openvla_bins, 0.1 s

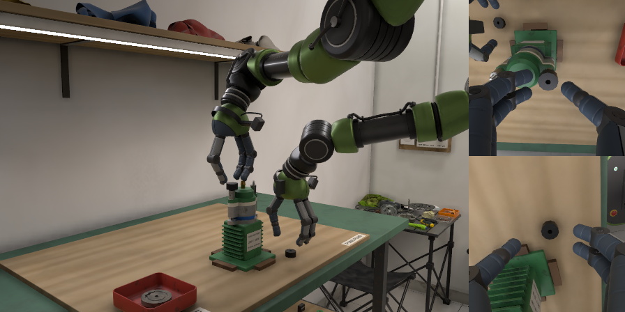R 129 183 973, -1 99 13, 67 10 -73, 60, tips 0 -39 145, 12 38 147, -12 38 147. L -5 41 902, 2 99 16, -72 13 -68, 33, tips 0 25 145, 12 -24 146, -12 -25 147. Base. Camera 366, 0 -99 -12

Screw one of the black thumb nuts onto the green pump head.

128 128 128 128 128 128 123 128 128 128 128 128 128 128 128 128 128 130 128 129 85 124 66 128 128 128 128 128 128 128 128 128 128 128 128
